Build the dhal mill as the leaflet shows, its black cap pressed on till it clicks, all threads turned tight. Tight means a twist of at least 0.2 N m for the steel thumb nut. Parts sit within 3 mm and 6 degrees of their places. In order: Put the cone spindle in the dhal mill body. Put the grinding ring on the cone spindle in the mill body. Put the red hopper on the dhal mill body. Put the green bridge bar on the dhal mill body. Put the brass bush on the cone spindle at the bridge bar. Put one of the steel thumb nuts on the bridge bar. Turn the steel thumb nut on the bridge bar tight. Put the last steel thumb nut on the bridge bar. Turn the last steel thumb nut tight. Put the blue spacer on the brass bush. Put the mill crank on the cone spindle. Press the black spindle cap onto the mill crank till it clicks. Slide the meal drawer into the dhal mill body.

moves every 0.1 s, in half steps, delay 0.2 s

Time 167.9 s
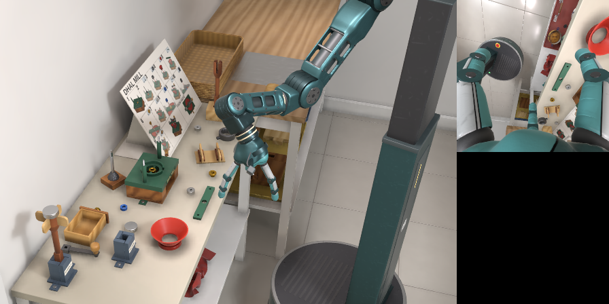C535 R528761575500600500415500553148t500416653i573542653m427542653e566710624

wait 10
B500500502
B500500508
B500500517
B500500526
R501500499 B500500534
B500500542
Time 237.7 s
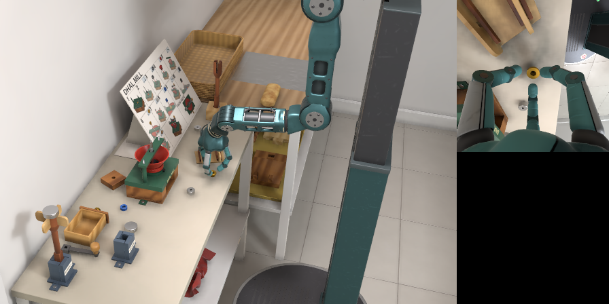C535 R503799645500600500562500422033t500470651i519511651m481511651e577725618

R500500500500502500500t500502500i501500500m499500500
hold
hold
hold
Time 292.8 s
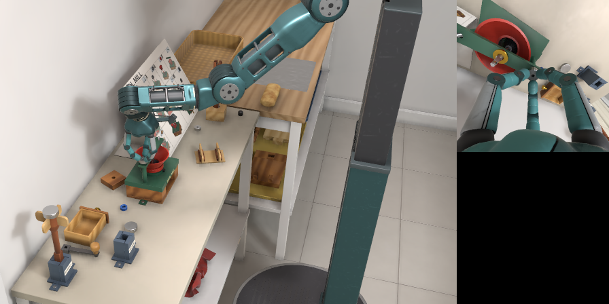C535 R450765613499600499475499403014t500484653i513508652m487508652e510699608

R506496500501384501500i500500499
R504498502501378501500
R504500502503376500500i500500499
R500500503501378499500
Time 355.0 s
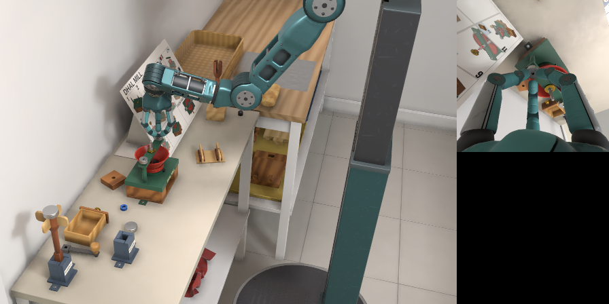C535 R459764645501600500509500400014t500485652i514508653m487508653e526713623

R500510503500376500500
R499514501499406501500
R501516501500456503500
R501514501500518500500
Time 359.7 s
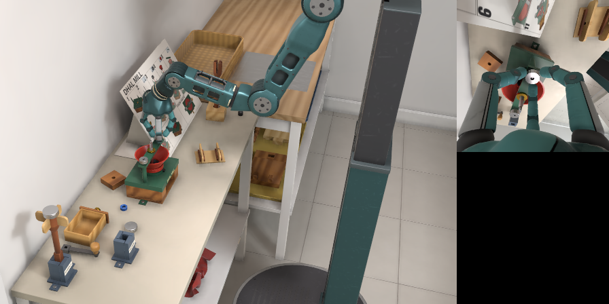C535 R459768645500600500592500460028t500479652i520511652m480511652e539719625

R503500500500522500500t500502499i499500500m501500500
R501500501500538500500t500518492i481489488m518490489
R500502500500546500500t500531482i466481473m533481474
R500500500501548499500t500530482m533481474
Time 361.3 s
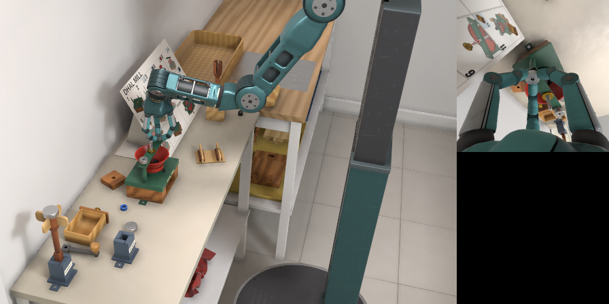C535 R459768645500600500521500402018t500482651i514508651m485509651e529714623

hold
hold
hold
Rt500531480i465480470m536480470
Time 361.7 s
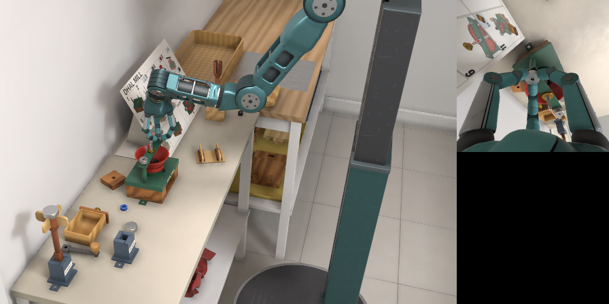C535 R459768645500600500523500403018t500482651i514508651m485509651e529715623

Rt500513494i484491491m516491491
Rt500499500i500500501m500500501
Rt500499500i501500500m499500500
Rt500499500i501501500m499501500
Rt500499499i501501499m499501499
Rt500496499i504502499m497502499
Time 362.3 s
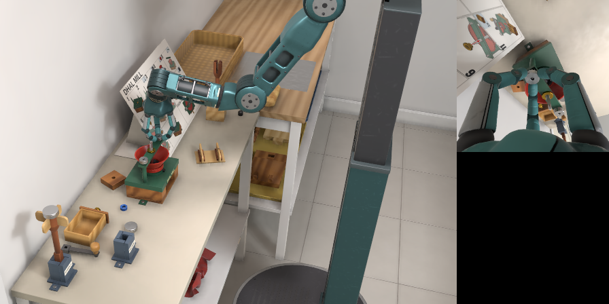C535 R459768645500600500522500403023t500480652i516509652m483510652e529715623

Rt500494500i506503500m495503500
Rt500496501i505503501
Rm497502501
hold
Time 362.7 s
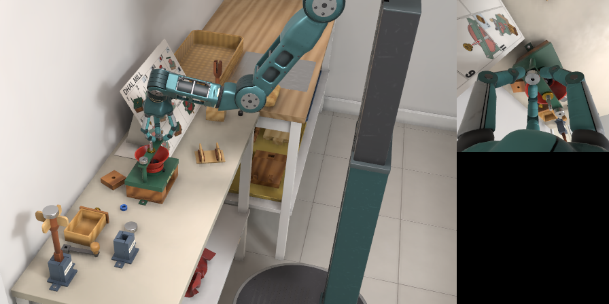C535 R459768645500600500522500402032t500475651i521512651m479512651e529715623

hold
R500498500
hold
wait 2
R500500500500502500500t500504500i497498500m503498500
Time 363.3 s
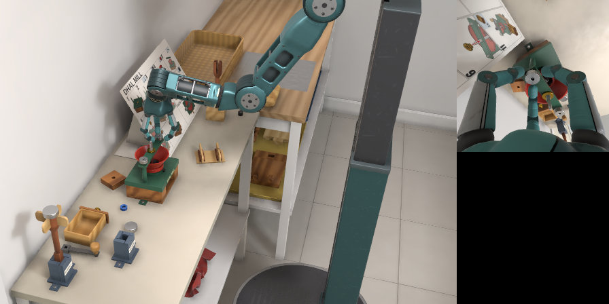C535 R459768645500600500522500402035t500474652i522513652m477513652e529715623

R500500500500504500500
R500500500500504500500t500504500i496498500
R500500500500504500500t500504500i496498500m503498500
R500500500500506500500t500504500i496498500m503498500
Rt500504500i496498500
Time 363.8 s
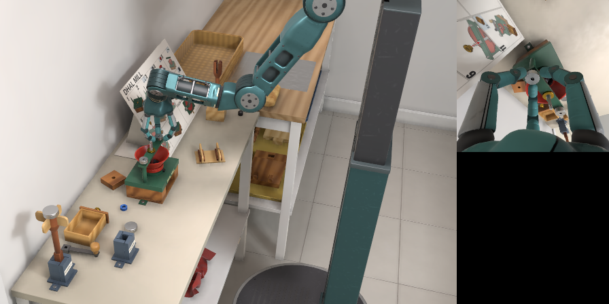C535 R459768645500600500520500402029t500478652i520511652m480512652e529714623

R500500500500504500500t500499500i496498500m503498500
R500500500500506500500t500501500i499499500m501500500
R500500500500512500500t500516492i481489488m519489489
R500500500500516500500t500530482i466480473m534480474
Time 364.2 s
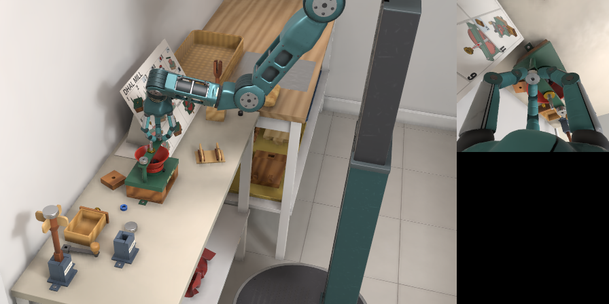C535 R459768645500600500516500401023t500480653i516509653m482510652e528714623

R500500500500520500500t500534476i462478464m539478465
R500498500500520500500t500536474i460477460m541476461
R497498500500520500500t500537473i460477459m543475458
R497496500500520500500t500536474i460477461m543475458
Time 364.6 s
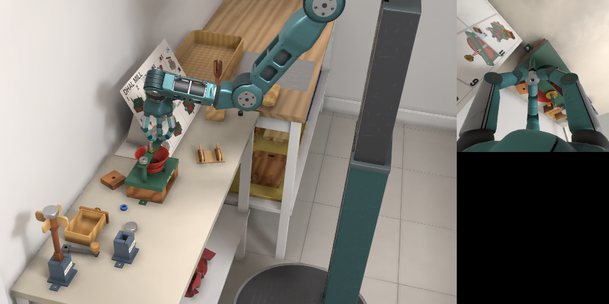C535 R460768645500600500505500400018t500483651i513508651m483510651e526713623

R497496500500518500500
R497498500500512500500
R497498500500510500500
R497496500500508500500
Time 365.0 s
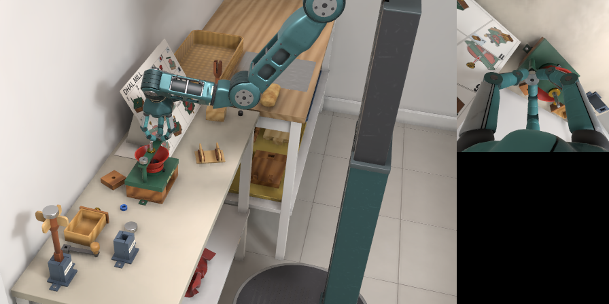C535 R460768645500600500494500400018t500483651i513508651m483510651e524712623

R497498500500508500500
R499498501500510500500
R500498500500514500500
R500498500500518500500
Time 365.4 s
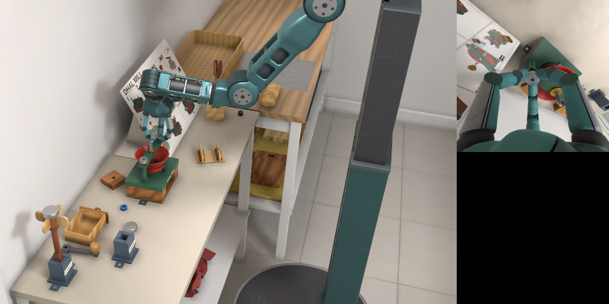C535 R459768645500600500488500401018t500483651i514508651m484509651e523711623

R500498500500520500500
R500498500500520500500
R500498500500518500500
R500498500500512500500
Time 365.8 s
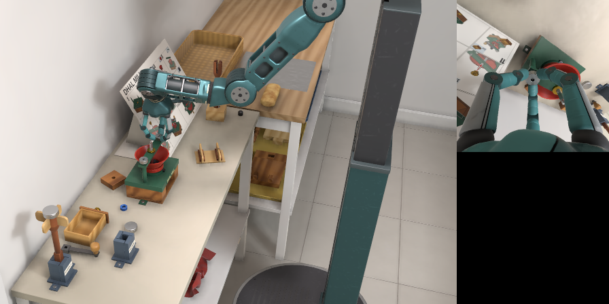C535 R459768645500600500477500403018t500483651i514508651m484509651e522710623

R500498500500510500500
R500500500500500500500
hold
hold
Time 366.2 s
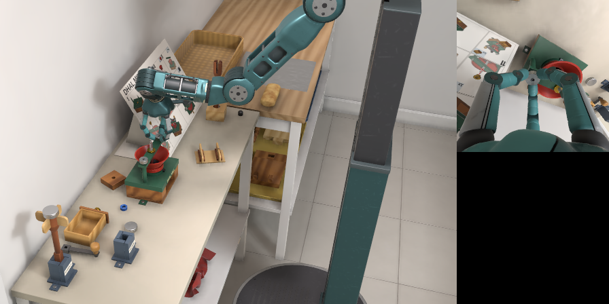C535 R459768645500600500470500405018t500483651i514508651m484509651e520709623

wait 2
Rt500528482i466481472m535479471
Rt500510495i487493493m514492493
Rt500499500i500500501m500500501
Rt500499500i501500500m499500500
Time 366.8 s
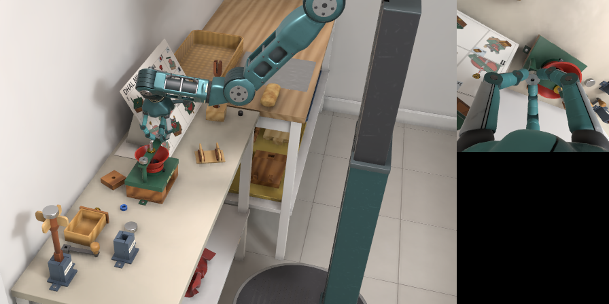C535 R459768645500600500473500404018t500483651i514508651m484509651e520709623

Rt500499500i501500500m499501500
Rt500499499i501500499m499501499
Rt500496500i505503500m496502500
Rt500494501i506504500m495503500
Rm496502500
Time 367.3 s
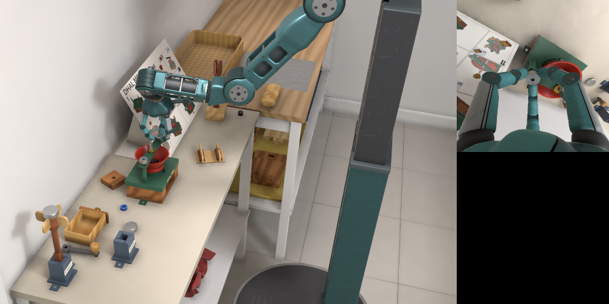C535 R459768645500600500472500404024t500480651i517510652m481511652e520709623

hold
hold
hold
R500498500
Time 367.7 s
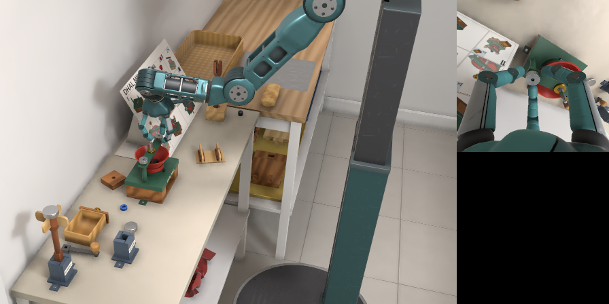C535 R459768645500600500472500404036t500474652i523513652m477513652e520709623

hold
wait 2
R500484500
R499466499500498500500t500507498i492495497m508496497
R490450495500494500500t500501500i499499500m501500500
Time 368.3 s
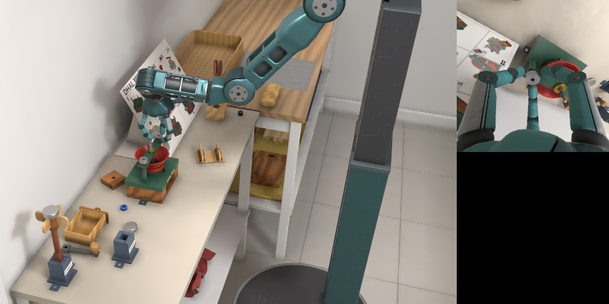C535 R459768645500600500472500404036t500474652i523513652m477513652e520709623

R480446491500488500500t500504498i495497498m505497498
R462460480500478500500t500512495i486492493m514492493
R447482470500468500500t500501500i499500500m500500501
R440498463500462500500t500504499i495497498m505497498
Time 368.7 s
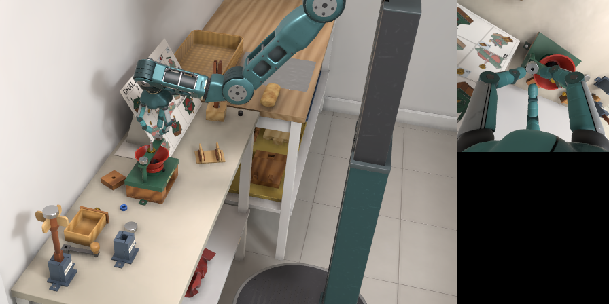C535 R457759644500600500476500403029t500477651i519511651m480511651e519708623

R442502459500460500500t500491504i510506505m491505505
R446502457500460500500
R452502455500460500500
R458502452499460501500
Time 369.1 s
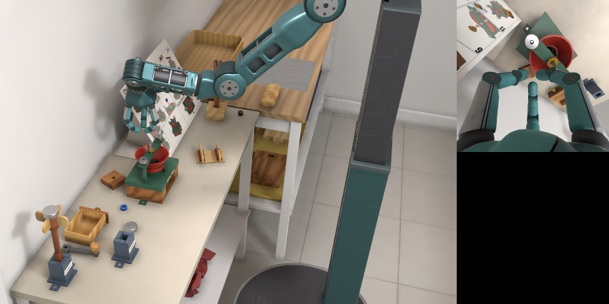C535 R446757637500600500501500400017t500482650i514508649m486508649e512702619

R462504451500460503500
R469504450500460503500
R475504447500460500500
R482502446500462500500
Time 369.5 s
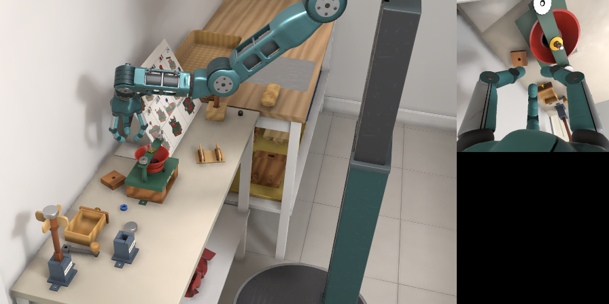C535 R437758627500600500529500404032t500476653i521512652m479512652e508698615

R488502446500460500500
R496504446499460501500
R502504446499460501500
R507504446499460501500
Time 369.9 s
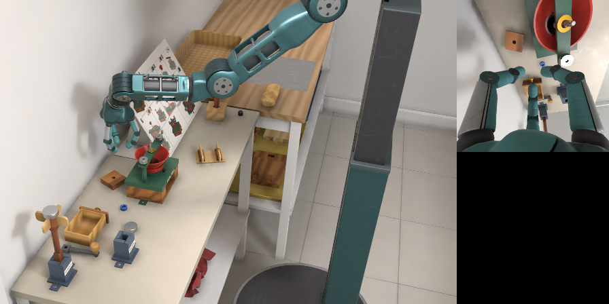C535 R432759616501600500555500417032t500476653i521512652m479512652e507697610

R510506449500462500500
R511516454500466500500
R511528462500472500500
R506536478499484501500
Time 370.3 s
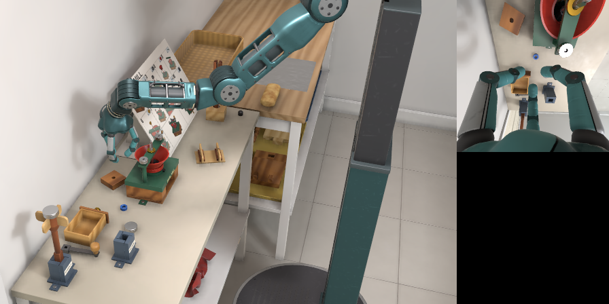C535 R433759607500600500575500433032t500476653i521512652m479512652e511701607

R503536492499494501500
R501524499500498500500
hold
hold
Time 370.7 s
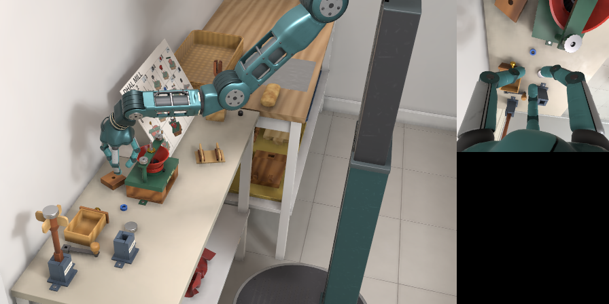C535 R435766600500600500585500447032t500476653i521512652m479512652e514702606

R500500500
hold
hold
R500506500e500508500
R500520500e500520500
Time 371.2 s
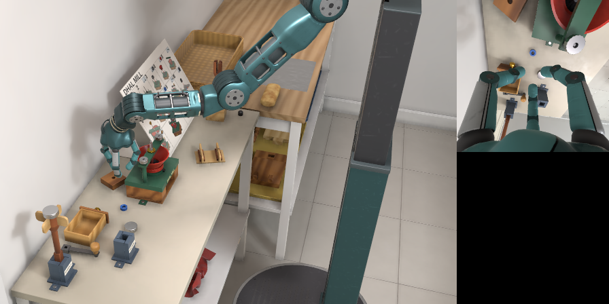C535 R435767600500600500585500447032t500476653i521512652m479512652e514702606

R500536500e500534500
R500548500e499542501
R500554500e499544501
R500552500e499542501
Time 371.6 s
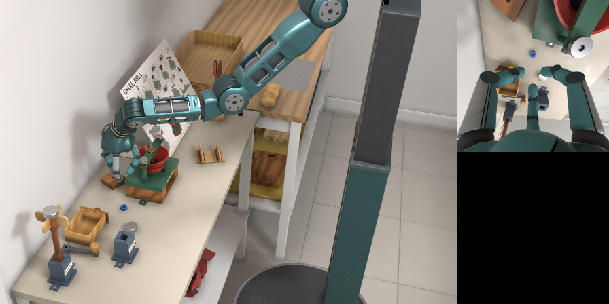C535 R435771600500600500585500447032t500476653i521512652m479512652e514706606

R499546501e500542500
R500542500e500544500
R501540501e501546501
R500542500e500544500
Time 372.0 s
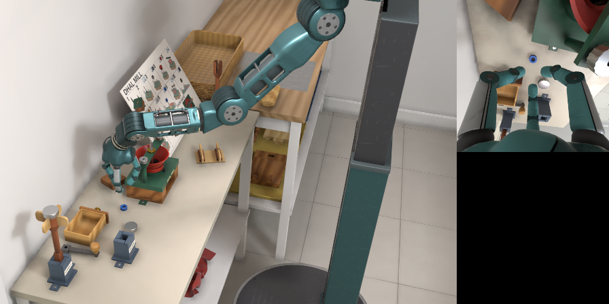C535 R435782600500600500585500447032t500476653i521512652m479512652e513715605

R500542500e500544500
R500542500e500544500
R500544500e500544500
R500542500e500544500
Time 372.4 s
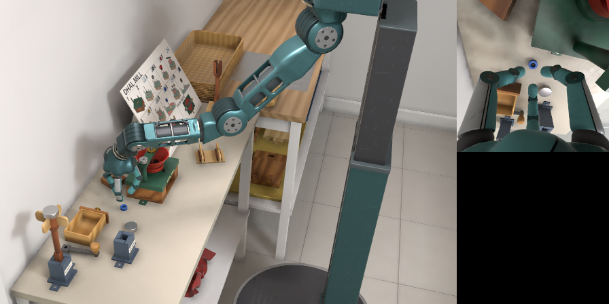C535 R435791600500600500585500447032t500476653i521512652m479512652e513724606

R500530500e501546501
R500516500e501532501
hold
R500500500
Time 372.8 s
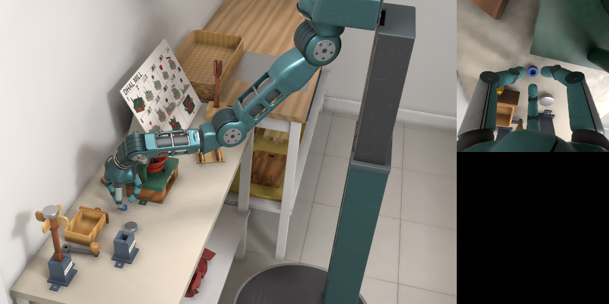C535 R435799600500600500585500447032t500476653i521512652m479512652e514733606

hold
hold
hold
hold
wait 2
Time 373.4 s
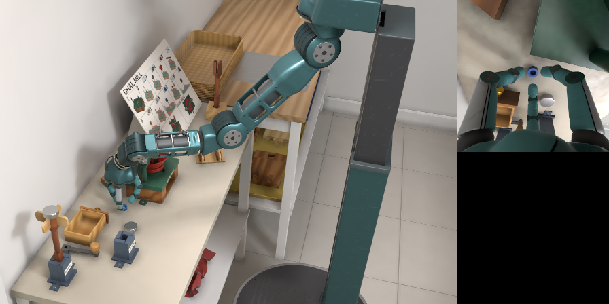C535 R435800600500600500585500447032t500476653i521512652m479512652e514735606

R500502500
R500506500
R500510500
R500512500
R500512500
R500512500
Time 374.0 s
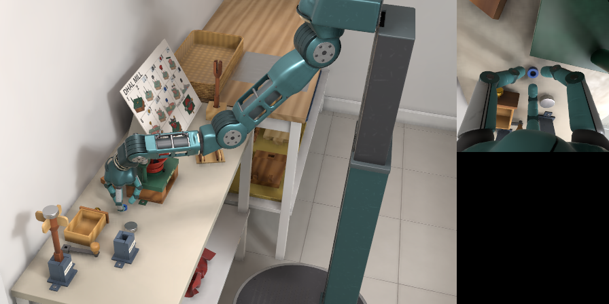C535 R435801600500600500585500447032t500476653i521512652m479512652e514735606

R501512501
R500510500
R500508500
hold
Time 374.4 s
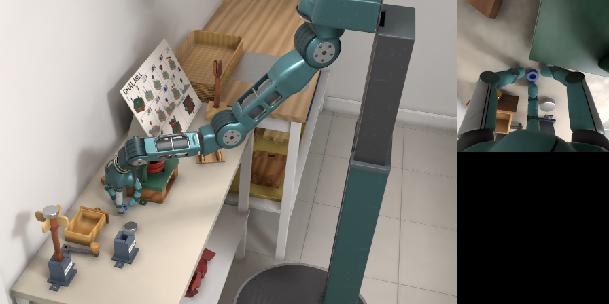C535 R435803600500600500585500447032t500476653i521512652m479512652e513734605

hold
Rt500503500i498499500m502499500
Rt500505500i496498500m504498500
Rt500505500
Rt500505500i496498500m504498500
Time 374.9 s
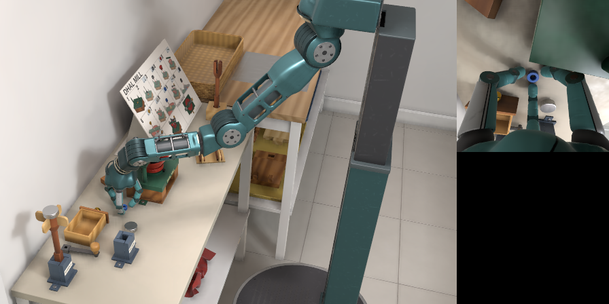C535 R435804600500600500585500447031t500476653i521512652m479512652e513734605

Rt500505500i496498500m504498500
Rt500505500i496498500m504498500
R503504500499500499500t500505500i496498500m504498500
Rt500503498i496498498m504497498
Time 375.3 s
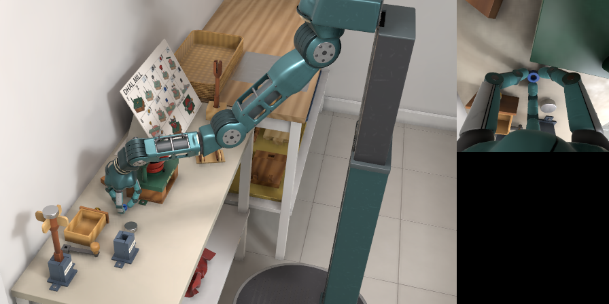C535 R435804600500600500585500447021t500483653i517510652m484509652e513734605

Rt500509495i489493493m511493493
Rt500514492i482490489m518490489
Rt500515492i482489489m518490489
hold
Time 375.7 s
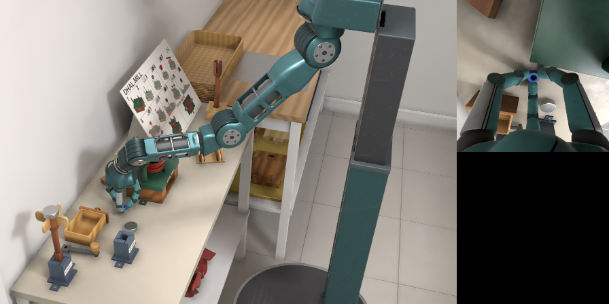C535 R435804600500600500585500447017t500484652i515509652m485508652e513734606

hold
R503488500
R504468499
R514442495500502500500
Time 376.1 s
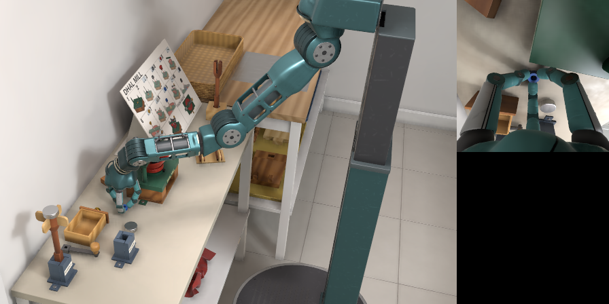C535 R435804600500600500585500447016t500485652i515509652m486508652e513734606

R534428490
R560426485500504500500
R578434478500504500500
R591446477500506500500
